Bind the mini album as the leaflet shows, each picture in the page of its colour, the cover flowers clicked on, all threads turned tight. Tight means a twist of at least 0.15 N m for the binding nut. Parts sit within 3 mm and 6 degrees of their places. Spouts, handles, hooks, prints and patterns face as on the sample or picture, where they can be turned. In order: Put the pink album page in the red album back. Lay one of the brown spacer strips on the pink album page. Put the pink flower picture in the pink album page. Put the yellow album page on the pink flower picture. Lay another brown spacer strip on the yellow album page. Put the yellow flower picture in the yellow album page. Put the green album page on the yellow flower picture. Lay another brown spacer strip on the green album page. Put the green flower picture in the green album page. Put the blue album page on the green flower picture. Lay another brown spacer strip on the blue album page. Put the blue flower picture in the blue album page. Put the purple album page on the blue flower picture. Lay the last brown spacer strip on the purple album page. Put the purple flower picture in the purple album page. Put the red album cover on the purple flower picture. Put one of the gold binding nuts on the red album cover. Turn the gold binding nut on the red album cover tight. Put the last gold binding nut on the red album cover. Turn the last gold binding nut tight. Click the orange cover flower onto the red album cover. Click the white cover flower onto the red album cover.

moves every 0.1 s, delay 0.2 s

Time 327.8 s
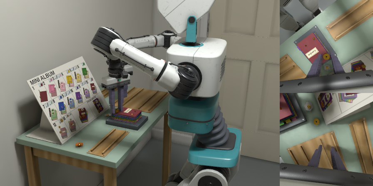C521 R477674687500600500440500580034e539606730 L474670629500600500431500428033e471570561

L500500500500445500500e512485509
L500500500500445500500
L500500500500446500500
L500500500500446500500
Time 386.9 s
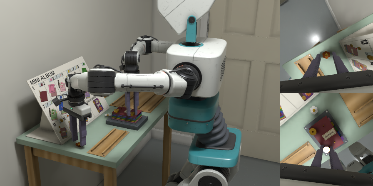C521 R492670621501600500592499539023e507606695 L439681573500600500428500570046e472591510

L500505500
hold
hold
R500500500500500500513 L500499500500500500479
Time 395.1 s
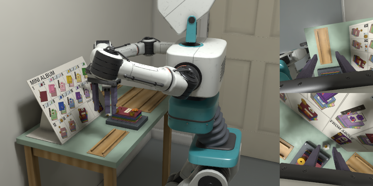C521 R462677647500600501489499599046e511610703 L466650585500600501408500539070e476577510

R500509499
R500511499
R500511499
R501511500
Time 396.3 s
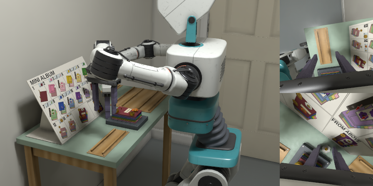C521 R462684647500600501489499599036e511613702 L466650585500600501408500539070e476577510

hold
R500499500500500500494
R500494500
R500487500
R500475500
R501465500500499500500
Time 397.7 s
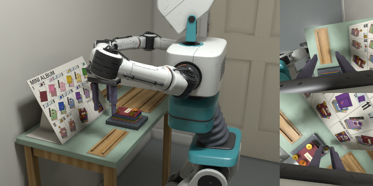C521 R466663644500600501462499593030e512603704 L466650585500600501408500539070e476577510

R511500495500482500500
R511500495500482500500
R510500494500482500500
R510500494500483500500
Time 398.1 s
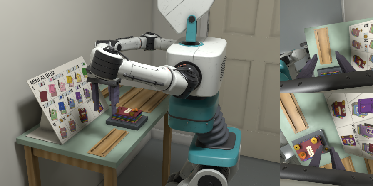C521 R471664642500600501438499578030e512604704 L466650585500600501408500539070e476577510

R511500495500483499500
R511501495500482499500
R509503495500484500500
R507506496500487500500
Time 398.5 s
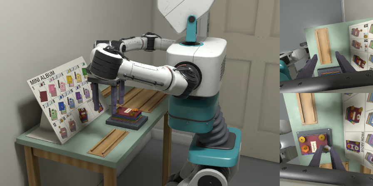C521 R476663640500600501419500559030e512604705 L466650585500600501408500539070e476577510

R505508498500491500500
R503509499500495500500e500501500
R501506500
hold
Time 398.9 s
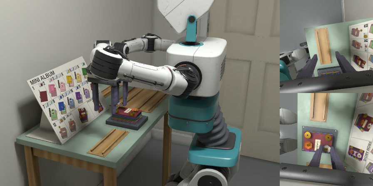C521 R479666638500600501409500541030e512606705 L466650585500600501408500539070e476577510

R500500500
hold
hold
R500502499
R499503498
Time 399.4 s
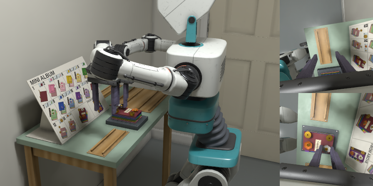C521 R479667638500600500408500539030e512606705 L466650585500600501408500539070e476577510

R499504499
R500505500
R500505500
R500505500
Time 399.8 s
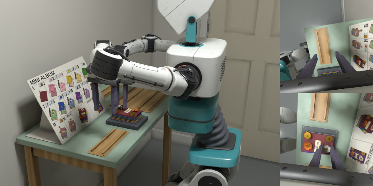C521 R479669638500600501408500540030e512607705 L466650585500600501408500539070e476577510

R500505500
R500506500
R500506499
hold
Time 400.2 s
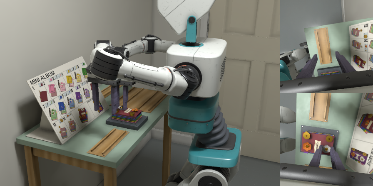C521 R479670638500600501408499540030e512607705 L466650585500600501408500539070e476577510

hold
R500504499
R500502499499500500510
R500501499
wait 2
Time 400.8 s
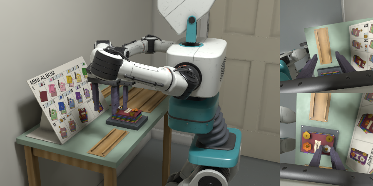C521 R479670638500600500408500540030e512608705 L466650585500600501408500539070e476577510

hold
hold
R500499500
R500494500
R500487500
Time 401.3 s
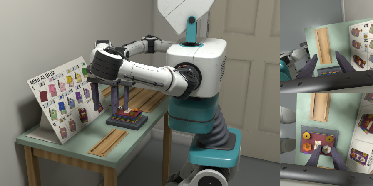C521 R479670638500600500408500540040e512608705 L466650585500600501408500539070e476577510

R500476500
R501466502
R506461509
R514463518501500500530e513477515
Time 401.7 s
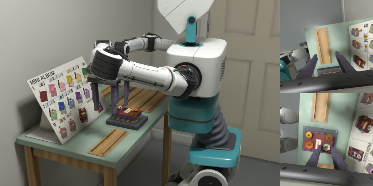C521 R479662638499600500408500540040e512605705 L466650585500600501408500539070e476577510

R522476529e524476526
R529489537e534485535
R532495541e539497537
R531497541e539503532
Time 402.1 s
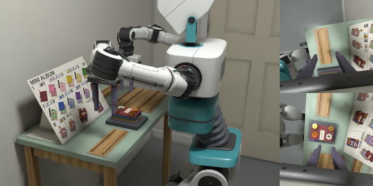C521 R486649648499600501408499540048e518595712 L466650585500600501408500539070e476577510

R528498537e539504528
R524500531
R515504519
R507508508
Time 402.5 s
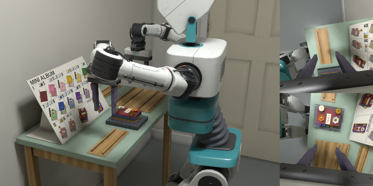C521 R499648665499600500408499540070e536595727 L466650585500600501408500539070e476577510

R502507503
hold
hold
hold
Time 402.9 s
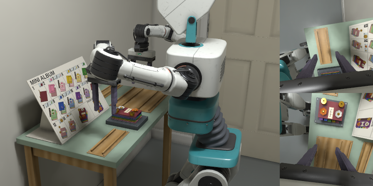C521 R502650669499600501408499539070e542597731 L466650585500600501408500539070e476577510

hold
hold
hold
hold
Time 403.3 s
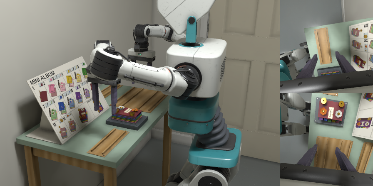C521 R502650669499600501408499540070e542597731 L466650585500600501408500539070e476577510

hold
hold
hold
hold
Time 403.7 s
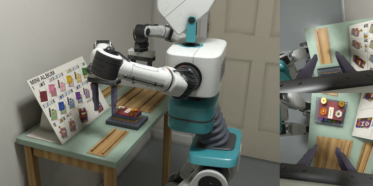C521 R502650669499600501408499540070e542597730 L466650585500600501408500539070e476577510

done
